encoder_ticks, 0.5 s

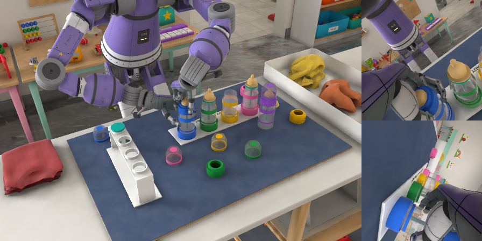R joints 72 51 -97 118 -59 -29 30, 455 -31 74, 95 17 -28, -18 98 0, 50, tips 15 15 124, 24 79 125, 6 80 126, -10 43 56. L joints 111 0 -98 55 119 -103 -127, 461 -29 139, 0 0 -100, 100 -5 0, 49, tips 15 -13 124, 25 -77 125, 6 -77 125, -10 -42 56. Torso joints 420. Base. Camera 1401 -518 841, -73 36 -58, 47 88 -4
2865,2630,943,3389,1382,1713,2384,50,15,15,124,24,79,125,6,80,126,-10,43,56,3309,2053,933,2671,3399,878,599,49,15,-13,124,25,-77,125,6,-77,125,-10,-42,56,420,0,0,2048

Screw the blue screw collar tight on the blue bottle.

2862,2629,944,3387,1375,1716,2392,35,21,56,111,22,57,120,6,58,119,-10,43,57,3325,1998,895,2646,3351,814,419,34,18,-54,112,22,-54,119,5,-54,117,-10,-42,56,420,0,0,2048
